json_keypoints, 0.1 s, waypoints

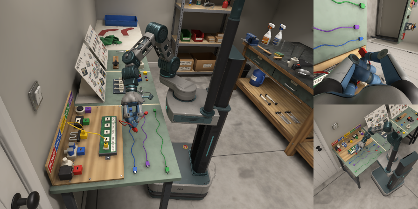R 360 378 171, -13 73 -67, 62 58 53, 0, tips 0 21 129, 9 0 156, 0 -19 96, -9 0 156. Base. Camera 292 1101 834, -4 -80 -59, -100 -1 8
{"arm": {"points": [375.0, 289.9, 251.5, 353.7, 372.1, 166.1, 366.0, 383.8, 176.6], "thumb": [0.0, 20.7, 128.9], "index": [9.4, 0.0, 155.9], "middle": [0.0, -18.9, 96.2], "ring": [-9.0, 0.0, 156.0]}, "base": [0.0, 0.0, 0.000]}

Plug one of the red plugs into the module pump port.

{"arm": {"points": [465.6, 268.8, 223.0, 448.6, 352.9, 138.6, 453.1, 366.0, 153.1], "thumb": [0.0, 27.9, 121.5], "index": [-2.3, 0.0, 149.7], "middle": [0.0, -23.5, 98.6], "ring": [2.9, 0.0, 148.7]}}
